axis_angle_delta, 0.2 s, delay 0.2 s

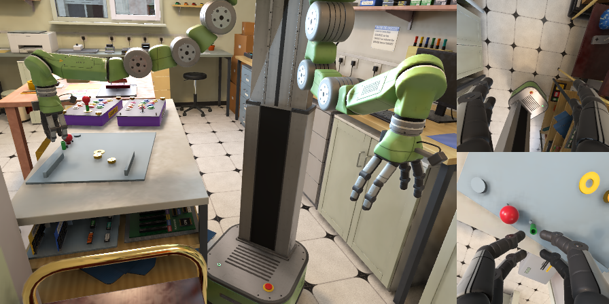R 509 -612 67, 0 1 -100, 26 96 1, 23, tips 18 -19 147, 18 19 147, -18 19 146, -18 -19 147. L 417 461 139, 0 0 -100, 79 -62 0, 126, tips 18 74 147, 18 -74 147, -18 -74 147, -18 74 147. Base. Camera 1109 442 494, -80 -45 -41, -50 86 3

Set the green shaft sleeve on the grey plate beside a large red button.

right position: 0.1 0.0 -0.9; gripper: 2.3; thumb: 0.0 -0.1 0.0; index: 0.0 0.0 0.0; middle: 0.0 0.0 0.0; ring: 0.0 0.0 0.0
left position: 0.0 0.0 0.0; rotation: -0.97 0.23 -0.01 0.1
base: 0.0 0.0 0.0
